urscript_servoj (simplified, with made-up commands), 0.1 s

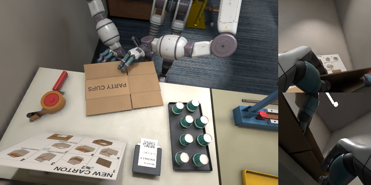R joints 29 44 -76 85 -101 -98 135, 548 -285 3, 99 -16 2, -1 3 100, 20, tips 22 37 153, 29 78 154, 6 78 154. L joints 61 20 -110 102 -59 -88 132, 550 -151 49, 79 -42 -46, -56 -17 -81, 0, tips 23 -44 153, 30 -62 153, 6 -63 151. Torso joints 535. Base. Camera 1032 104 784, -44 -12 -89, -33 95 3
right: servoj([0.5107, 0.7755, -1.3235, 1.4781, -1.7653, -1.7110, 2.3522])
right: rq_move(211)
right: set_thumb([0.022, 0.037, 0.153])
right: set_index([0.029, 0.078, 0.154])
right: set_middle([0.006, 0.078, 0.154])
left: servoj([1.0608, 0.3574, -1.9240, 1.7835, -1.0308, -1.5340, 2.2957])
left: rq_move(255)
left: set_thumb([0.023, -0.044, 0.153])
left: set_index([0.030, -0.062, 0.153])
left: set_middle([0.006, -0.063, 0.151])
set_torso([0.535])
set_base([0.000, 0.000, 0.0000])

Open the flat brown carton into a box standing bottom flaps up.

right: servoj([0.5272, 0.7599, -1.3166, 1.4624, -1.7556, -1.6853, 2.3548])
right: set_index([0.030, 0.078, 0.154])
right: set_middle([0.006, 0.079, 0.155])
left: servoj([1.0610, 0.3579, -1.9245, 1.7869, -1.0295, -1.5287, 2.2993])
left: set_thumb([0.026, -0.069, 0.143])
left: set_index([0.029, -0.048, 0.146])
left: set_middle([0.007, -0.059, 0.150])
